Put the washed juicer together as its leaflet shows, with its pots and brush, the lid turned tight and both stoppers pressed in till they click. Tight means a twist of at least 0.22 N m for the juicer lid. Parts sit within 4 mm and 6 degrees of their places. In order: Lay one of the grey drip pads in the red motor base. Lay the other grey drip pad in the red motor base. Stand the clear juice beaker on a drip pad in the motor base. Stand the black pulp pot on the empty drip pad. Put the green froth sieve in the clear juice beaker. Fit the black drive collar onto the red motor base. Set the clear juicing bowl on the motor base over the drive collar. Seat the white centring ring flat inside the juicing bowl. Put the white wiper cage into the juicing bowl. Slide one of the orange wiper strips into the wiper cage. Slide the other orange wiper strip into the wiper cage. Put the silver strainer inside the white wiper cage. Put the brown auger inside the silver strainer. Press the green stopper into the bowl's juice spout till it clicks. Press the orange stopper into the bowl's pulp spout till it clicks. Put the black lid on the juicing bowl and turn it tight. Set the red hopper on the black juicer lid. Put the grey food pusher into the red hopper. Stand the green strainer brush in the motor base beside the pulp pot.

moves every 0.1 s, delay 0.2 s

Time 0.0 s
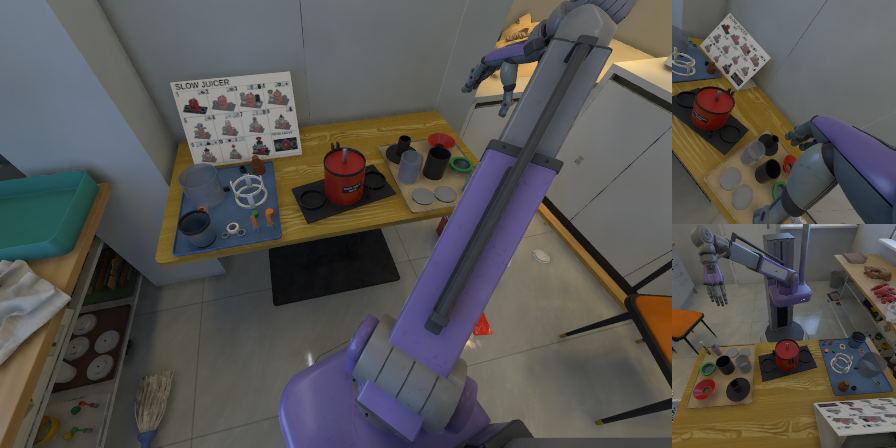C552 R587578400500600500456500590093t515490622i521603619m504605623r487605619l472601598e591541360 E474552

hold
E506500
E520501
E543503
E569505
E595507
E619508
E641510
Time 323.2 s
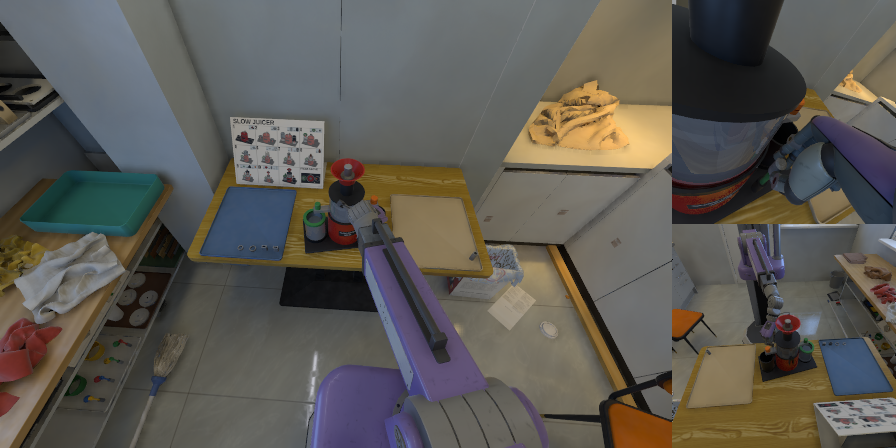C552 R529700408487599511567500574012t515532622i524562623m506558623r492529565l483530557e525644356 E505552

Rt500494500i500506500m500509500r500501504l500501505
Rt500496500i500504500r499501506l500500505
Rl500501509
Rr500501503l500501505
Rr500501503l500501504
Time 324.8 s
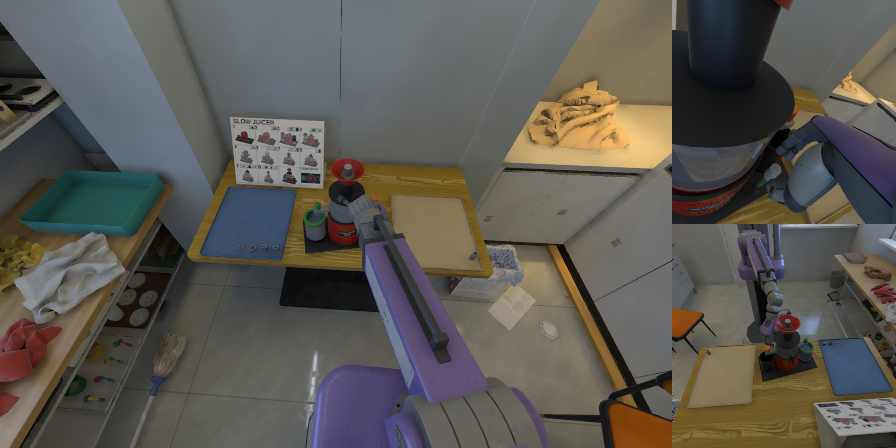C552 R531691408488599510566500575040t515520622i524575623m506575623r492531578l482532570e526637356 E505552

R545463501498488496500
R545463500497488495500
R545463498497488495500
R545464496497488495500
R544465495498488495500
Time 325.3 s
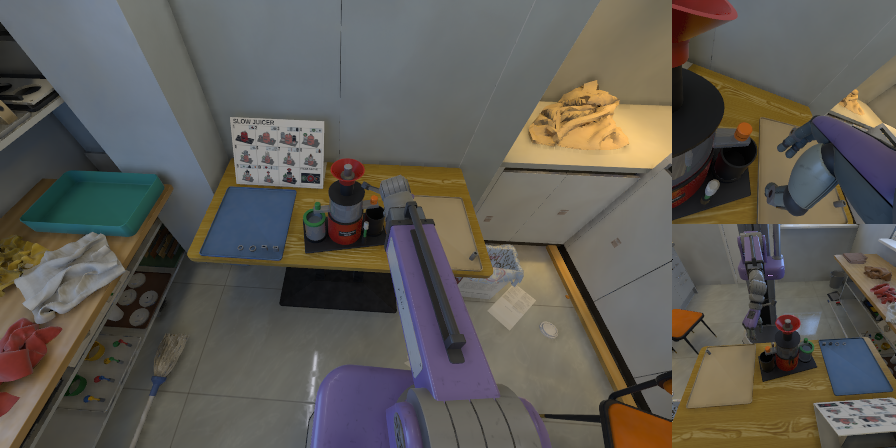C552 R551673408494600504550500586045t515518622i524577623m506578623r492531578l482532570e544622356 E505552

R538470496498490496500
R531476497498492497500
R518486498499495498500
hold
R501498499
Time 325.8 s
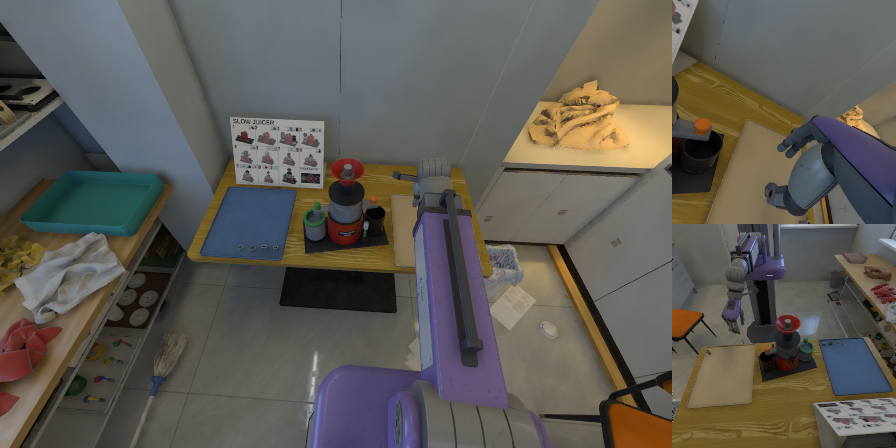C552 R568660407499600500536500593045t515518622i524577623m506578623r492531578l482532570e559611355 E505552

hold
hold
hold
hold
hold
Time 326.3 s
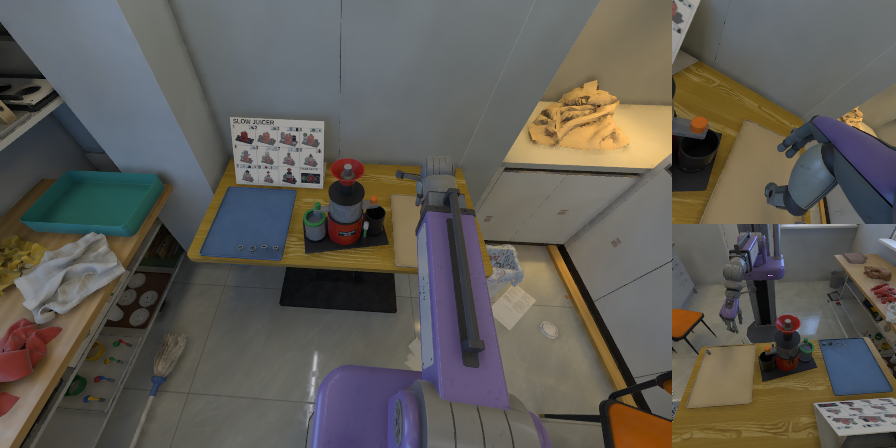C552 R568660407500600500536500593045t515518622i524577623m506578623r492531578l482532570e559611355 E505552

hold
hold
hold
hold
hold
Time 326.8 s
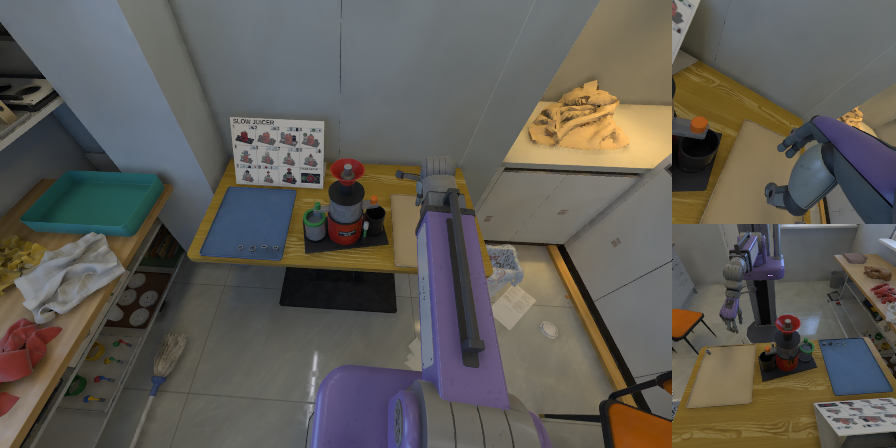C552 R568660407500600500536500593045t515518622i524577623m506578623r492531578l482532570e559611355 E505552

done
